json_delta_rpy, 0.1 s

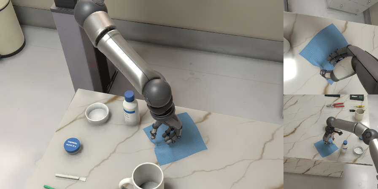R 382 -579 37, -37 -28 -89, 71 53 -46, 27, tips 13 20 104, 18 59 106, 3 59 105, -11 60 102. Camera 586 -1226 995, -23 62 -75, 96 28 -7

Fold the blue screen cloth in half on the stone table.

{"arm": {"position": {"x": -1.3, "y": -0.9, "z": -0.4}, "rotation": {"roll": 2.0, "pitch": -3.3, "yaw": -0.1}}}
